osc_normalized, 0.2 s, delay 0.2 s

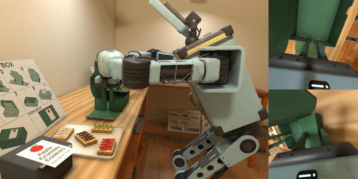R 556 -91 75, 24 42 -88, -1 -90 -43, 49. L 545 130 71, -3 -18 -98, -100 3 3, 26. Base. Camera 287 994 326, 13 -97 -22, -99 -15 5

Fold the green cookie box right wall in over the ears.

[-0.003, 0.003, -0.093, -0.195, -0.157, -0.037, 0.27, 0.000, 0.000, 0.000, 0.000, 0.000, 0.000, 0.51, 0.000, 0.000, 0.000]
